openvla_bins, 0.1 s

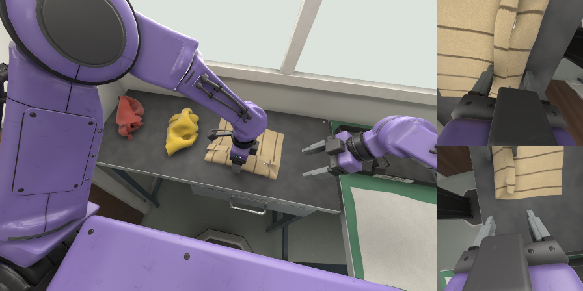R 265 53 533, -52 35 78, 22 -83 51, 70. L 67 48 609, -1 53 85, -30 81 -51, 67. Base. Head 12 58. Camera 1359, 0 -53 -85

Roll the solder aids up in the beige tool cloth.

128 128 128 128 128 128 190 128 129 128 128 128 128 173 128 128 128 128 128
